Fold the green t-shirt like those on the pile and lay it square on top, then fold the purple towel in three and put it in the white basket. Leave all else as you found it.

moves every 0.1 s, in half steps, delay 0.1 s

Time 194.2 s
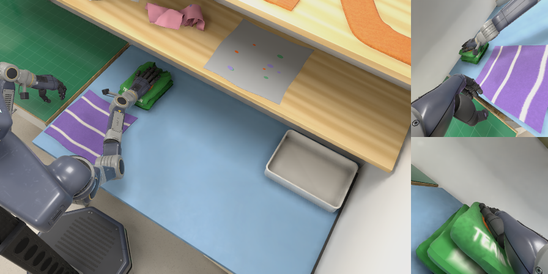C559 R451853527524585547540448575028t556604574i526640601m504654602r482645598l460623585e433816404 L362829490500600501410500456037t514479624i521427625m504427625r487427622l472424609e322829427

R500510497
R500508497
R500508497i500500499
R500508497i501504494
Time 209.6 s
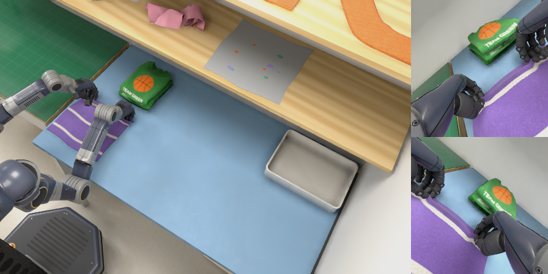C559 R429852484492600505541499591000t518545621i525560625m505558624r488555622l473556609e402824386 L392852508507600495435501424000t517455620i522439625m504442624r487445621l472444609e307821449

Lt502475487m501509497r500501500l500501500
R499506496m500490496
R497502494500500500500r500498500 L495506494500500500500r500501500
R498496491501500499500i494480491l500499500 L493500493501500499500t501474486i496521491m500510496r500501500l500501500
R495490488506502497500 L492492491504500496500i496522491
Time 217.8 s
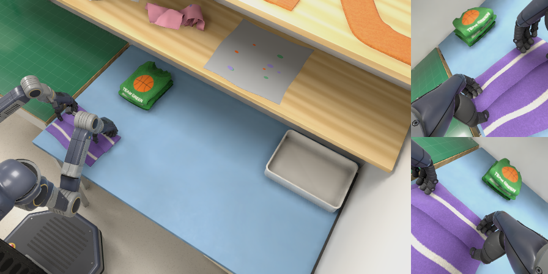C559 R411847456481597484547523585043t515518624i521576625m504576626r487576622l472578609e394829375 L371847481491597477434477429042t515482624i521425625m504425625r487424621l472422610e295825442

R485500481497500503500 L488500481497500503500
R485500481497500503500 L487498482
R485500481 L488498484
R485498481 L488500484499500501500
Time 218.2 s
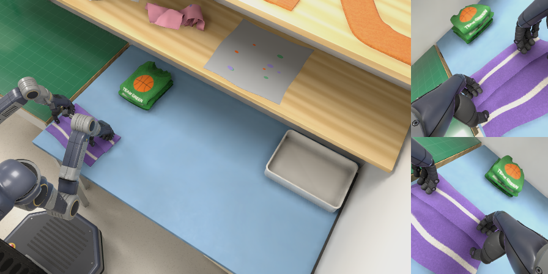C559 R408847452480596482547525585043t515518624i521576625m504576626r487576622l472578609e393829372 L369847477490596476434475429042t515482624i521425625m504425625r487424621l472422610e295826439

R487498482 L488498484
R488496484 L489496485
R489492485 L489494485
R489490485 L491490487
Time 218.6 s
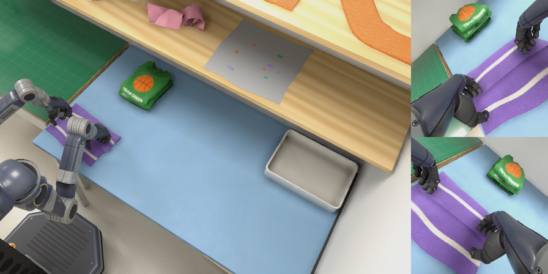C559 R405847448480596482547525585043t515518624i521576625m504576626r487576622l472578609e392830369 L366847474490596475434474429042t515482624i521425625m504425625r487424621l472422610e294827436

R491490487 L492488488
R493490490 L492490488
hold
R499496499
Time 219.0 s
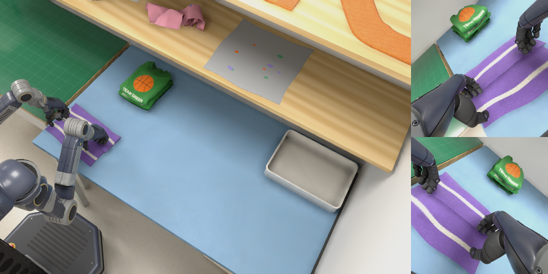C559 R404845446480596482547525585043t515518624i521576625m504576626r487576622l472578609e392830368 L365845472490596475434474429042t515482624i521425625m504425625r487424621l472422610e294828434

R499498499 L499498499
hold
Rt500501500m500499500r500499500l500499500 L500498497t500499500r500501500l500501500
R496500493503500497500i500499500 L499500493503502497500i500501500
R491502487506500495500i500499500r500498500l500498500 L498500489507504493500t500498500i500502500m500502500r500502500l500502500
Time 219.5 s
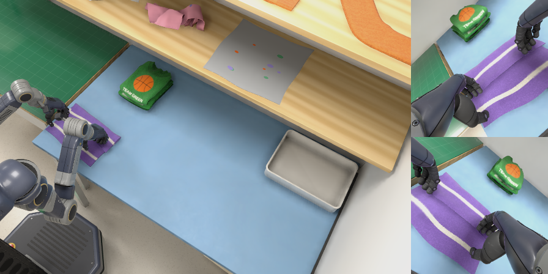C559 R404845446480596482546526585043t515518624i521576625m504576626r487576622l472578609e392830368 L365845472489596475434474429042t515482624i521425625m504425625r487424621l472422610e294828434

R485502484509502495500t500506499i500497499m500498499 L498500486509504492500t501495500m500501500
R485502481510502493500t500503500i500497500m500497500r500497500l500497500 L498502483509504492500t500497500i500502500m500503500r500503500l500502500
R485506481512500492500t500507499i500496500m500497500 L496506484510504491500t500495500i500502500m500502500l501502500
R485508484513500494500t500501500i500499500m500497500r500497500l500497500 L498506486510504491500t501488498i500507499m500504499r500503500l501504500
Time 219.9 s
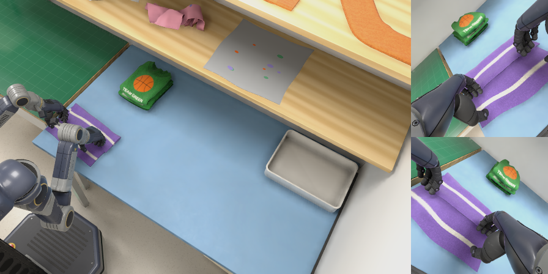C559 R401845443484598488548518586037t515522624i521573625m504574625r487574622l472576609e390831361 L365845469494598481431482430037t515478624i521427625m504426625r487426621l472424610e293830425

R487508485512502495500t500505500i500498500 L498506486510502491500t500499500i500501500m500501500
R489508485510502493500t501512498i500494499m500496499 L499508487509502492500t501491498i500505499m500504499
R491508487509500495500t500502500i500499500m500499500 L499508490507502493500t499505501i500499501m500501501
R492510491507500496500t500495501 L498510491507500493500
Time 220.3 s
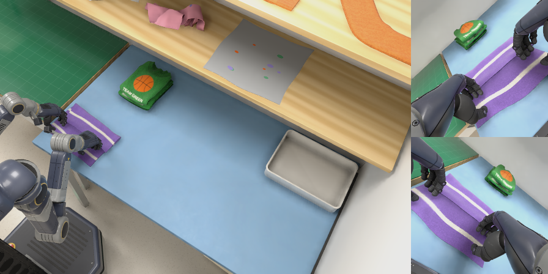C559 R399847440489599497550508586027t515528624i521570625m504570625r487571622l472573609e387831350 L365847467501599488428492431027t516472623i521431625m504430625r487429621l473427610e296831409

R493512493507500496500 L496512493506500495500
R493512493507500496500 L496512493504500496500e519492450
R496510496506500497500 L497510494504500496500
R497508497 L499510496t500501500
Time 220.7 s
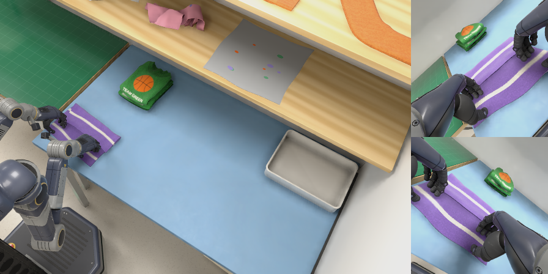C559 R398850439492600502550502587031t515524625i521570625m504570625r487571622l472573609e386830343 L364850466505600492428498431031t515476624i521430626m504430626r487429621l473428610e300830396

R499506499501500499500
R499502499
hold
hold
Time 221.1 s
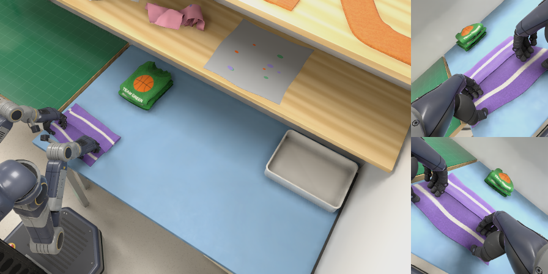C559 R397851439493600504550500587032t515523625i521570625m504570625r487571622l472573609e386830341 L364851465506600494428500431031t515477624i521430626m504430626r487429621l473428610e301829393

R499500499 L499500496501500499500
R499502499501500499500 L500504497504500499500
R499504499503500497500 L499506499
R499504499504500499500 L499506499503500497500
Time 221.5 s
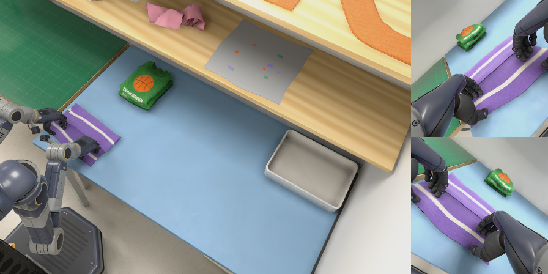C559 R397852439493600505550499587032t515523625i521570625m504570625r487571622l472573609e386830341 L364852465506600495428501431031t515477624i521430626m504430626r487429621l473428610e301828391

L499506499
R499502499 Lm500499500
R499504499t499500500
hold
R499504499m500501501
hold
Lt501500501
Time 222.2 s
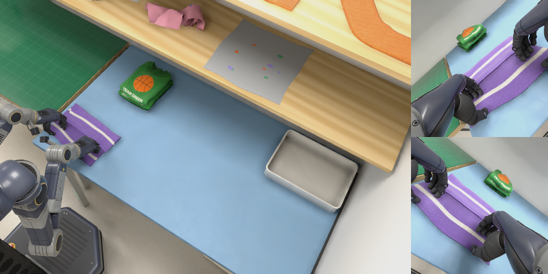C559 R397852439494600506550498587032t515524625i521570625m504570625r487571622l472573609e385830339 L364852465508600496428503431031t515476624i521430626m504430625r487429621l473428610e302828389

R499506499
Rt500500499 Lm501499500
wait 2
Rt500503500m500499500r500494500l500494500 L500506500t501496499i500502499r500507500l500506500
R500504500t501513498i500494499m500496499 L501506501t501492498i500504499m499502500
R500504503t502525493i500488497m500493498 L503504503t501484496i499508498m499504499r500505500
R501506504t504533487i499482495m500490497r500498500l501498500 L503502503t502476492i499512497m500506498
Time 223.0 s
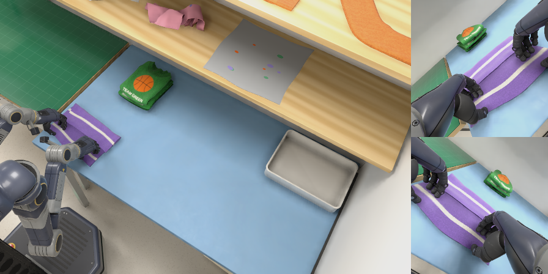C559 R397852439494600506550497587027t515527623i521569625m504569625r487567622l472568609e385830339 L364852465508600496428503431027t515473624i521432625m504430625r487434622l473432610e302828389

R503504503t503526488i499485495m500491497r500497500l501497500 L503502503t503470487i499516495m500508497
R501502501t502516493m500493499r500496500l500496500 L503502503i500513496m500508498r500502500l500502500
R501502501t502517492i500487496m501495499r500496500l500496500 L501502501t503481491i500513496m500506499r500503500l500503500
R501504501t502516492i500486496m501495499r500496500l500496500 L503502500i500515495m500505499r500503500l500504500
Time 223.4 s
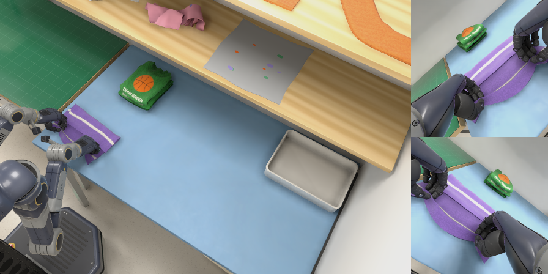C559 R398852440494600506549498587000t516545619i520561623m504559622r487562621l473565609e385830340 L365853466508600496428503431001t516455619i520439623m504438622r488437621l473434610e301828391

R501504501t503519491i500484495m500494499r500497500l500496500 L503502500t503480490i499516495m500505499r500503500l500504500
R503504503t502520490i499483495m500494499r500497500 L503504503t503479489i499517494m500506499r500503500l500503500
R501504504t502521489i499482494m500494498l500497500 L503504503t503478489i499518494l500503500
R501506504t503522488i499481493m500493498r500497500l500497500 L503504503t503477488m501505498r500502500
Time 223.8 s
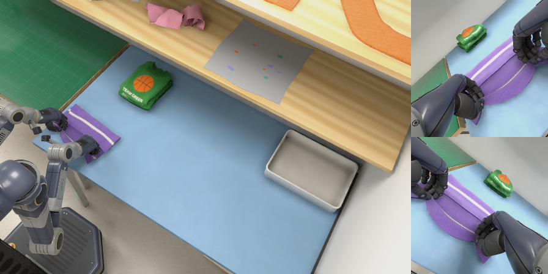C559 R398852441494600506549498587000t517545620i521561624m504557623r487558621l472560609e386830341 L366853467508600496428503431000t517455620i521439624m504441623r488441621l473439610e301829392

R503506503t503523488m500493498 L503504503i499519493m501506498r500502501l500502500
Ri499481493r500498501l500498500 Lt503476487i499520492r500502501l500502500
R500508500t503524487i499480492m501493497 L501506499
Rm501492497r500499500l500498500 Lm500506498
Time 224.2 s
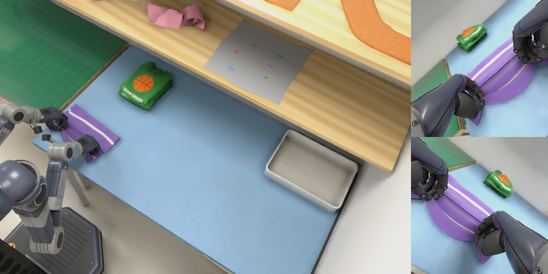C559 R398852441494600507549497587000t517545620i521560625m504555624r487555621l472557609e386830342 L366852467508600497428503431000t517455620i522439625m505442623r488444622l473441610e301829393

Rt503525487r500499500 Lm500507498r500501500
L499506499499500501500t503476487l500501500
Ri499479492r500499500
Rt503525486m500492497 Li496520492
R501508499t503526486r500498500l500499500 Lt503475486m500507497r500501500l500501500
Ri501478491m500492496
Li497521491m500508497
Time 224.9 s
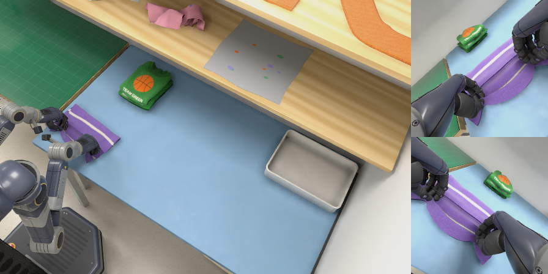C559 R398852442494600507549497587000t515545621i518560625m504554624r488553622l472555609e386830342 L366852467508600497428503430000t516454621i523440625m505443624r488445622l472443610e301829393

R503506497m501492496 L500504500
R504502499496500501500 L501498501496500504500
R506496500491500502500 L500494506494500505500t505475486
R506490503491502502500 L501490507494498505500
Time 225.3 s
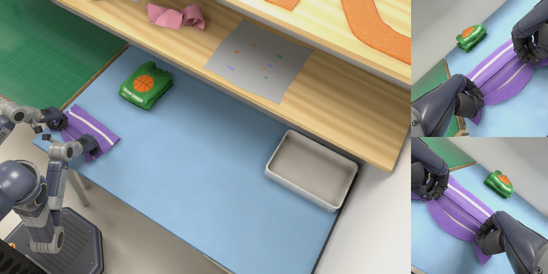C559 R398852442493600506549498587000t515545621i516560625m503554624r488552622l472554609e386830343 L367852467507600495428502431000t514454621i518439625m504443624r488446622l472444610e300830396

R506486503493502504500 L503484506494498505500
R506482503493500504500t505527485m501491496 L503482506493500507500
R507482505491500505500 L503482506493500507500
R508482506491500505500 L502482509493500507500
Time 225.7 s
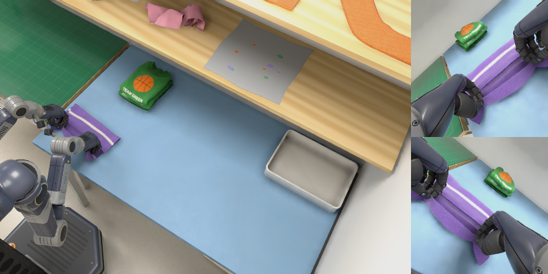C559 R400849442490600500549505587000t515545621i516560625m503555624r488552622l472554609e387831349 L367849468502600490429495430000t514454621i518439625m504443624r488446622l472444610e296831409

R510482508490500504500l501499500 L504480510493500507500
R511480509490500504500i503477491r500499500 L505478512493500507500e486484591
R512478510490500507500 L506478513492500510500
R514478509490500507500 L506478516492500510500
